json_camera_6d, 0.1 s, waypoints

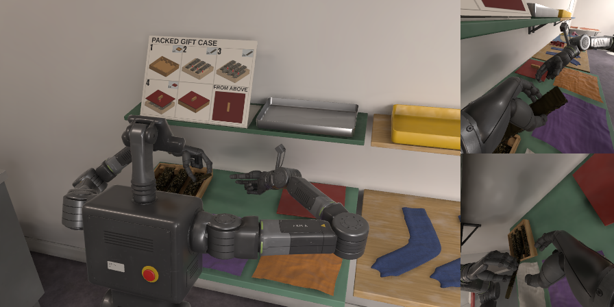R 23 87 1559, -96 2 27, 27 18 95, 63, tips 15 7 124, 24 86 125, 7 86 125, -10 40 66, -21 39 60. L -105 79 1575, 34 93 -12, -91 29 -30, 36, tips 15 -21 125, 24 -72 126, 6 -71 125, -10 -43 56, -22 -42 51. Base. Camera 1788, -5 -86 -50
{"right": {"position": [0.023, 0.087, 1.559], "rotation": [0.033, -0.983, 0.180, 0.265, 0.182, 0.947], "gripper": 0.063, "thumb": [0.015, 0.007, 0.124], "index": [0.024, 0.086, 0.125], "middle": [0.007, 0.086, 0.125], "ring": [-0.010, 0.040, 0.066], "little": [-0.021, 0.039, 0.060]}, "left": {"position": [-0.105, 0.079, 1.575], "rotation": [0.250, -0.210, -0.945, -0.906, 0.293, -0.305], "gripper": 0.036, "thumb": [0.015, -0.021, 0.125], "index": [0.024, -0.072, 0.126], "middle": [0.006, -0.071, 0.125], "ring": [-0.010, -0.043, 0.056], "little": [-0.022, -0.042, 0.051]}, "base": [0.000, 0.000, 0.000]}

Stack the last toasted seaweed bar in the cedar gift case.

{"right": {"position": [0.023, 0.088, 1.559], "rotation": [0.023, -0.985, 0.170, 0.262, 0.171, 0.950], "gripper": 0.063, "thumb": [0.015, 0.007, 0.124], "index": [0.024, 0.086, 0.126], "middle": [0.007, 0.086, 0.125], "ring": [-0.010, 0.040, 0.066], "little": [-0.021, 0.039, 0.059]}, "left": {"position": [-0.105, 0.072, 1.580], "rotation": [0.318, -0.397, -0.861, -0.835, 0.313, -0.452], "gripper": 0.022, "thumb": [0.015, -0.028, 0.123], "index": [0.023, -0.067, 0.125], "middle": [0.006, -0.068, 0.124], "ring": [-0.010, -0.043, 0.056], "little": [-0.022, -0.042, 0.051]}, "base": [0.000, 0.000, 0.000]}
